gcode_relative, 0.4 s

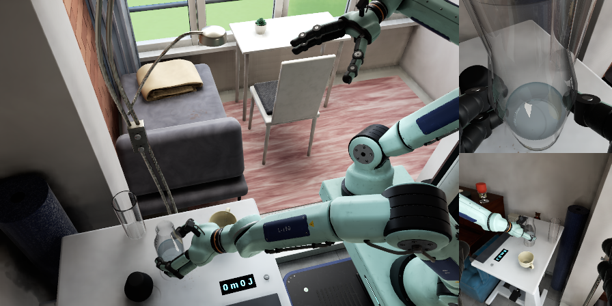R 262 -301 472, 85 36 -38, 39 -92 -1, 152, tips 0 -92 177, 15 90 178, -15 90 178. L 736 -67 86, 70 -37 -62, -47 -88 0, 65, tips 0 44 176, 15 -42 178, -15 -45 178. Camera 687 423 1000, -16 -65 -74, -97 24 0

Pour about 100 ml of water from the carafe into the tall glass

T2 G91 G1 X10.3 Y-1.4 Z44.3 A2.4 B-0.9 C-0.5 S50.0
